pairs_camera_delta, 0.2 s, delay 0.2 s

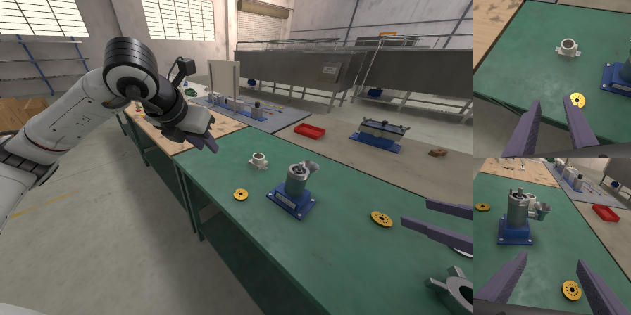R 425 129 362, -28 -8 96, 91 -35 24, 82. L -84 -31 452, 22 33 92, 93 20 -30, 37. Camera 488, 0 -82 -57

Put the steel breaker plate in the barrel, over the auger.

R: position x=+39 y=+9 z=+10 rotation rx=-5.1 ry=+12.6 rz=+10.8 | L: position x=-67 y=+0 z=-6 rotation rx=-1.0 ry=-2.4 rz=-0.8
